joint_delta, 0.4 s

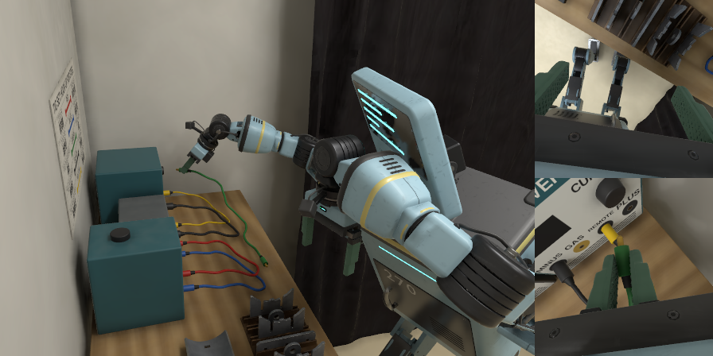R joints 114 113 -71 77 -96 66 10, 289 -857 1013, 44 -43 -79, -70 -71 0, 14. L joints 150 1 -76 89 -60 103 -85, 359 -69 1133, 0 0 -100, 0 -100 0, 110. Torso joints 356. Base. Camera 898 439 1615, -55 -73 -41, -81 58 4

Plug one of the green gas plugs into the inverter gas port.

R575479358463670443193486 L496501497503498497500500 T503 B500500500
